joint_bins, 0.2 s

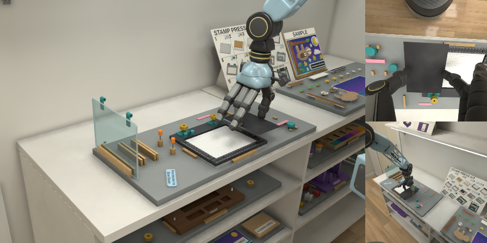R joints 5 34 24 114 -20 36 -75, 631 164 947, -1 4 -100, -29 96 4, 74, tips 0 -49 175, 30 118 163, 0 48 177, -30 113 166. Torso joints 539. Base. Camera -283 802 1439, 83 -37 -43, -39 -92 3

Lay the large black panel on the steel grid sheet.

135 130 147 133 113 130 82 99 128 128 128 128 128 128 128 128 128 128 128 128 128 128 128 128
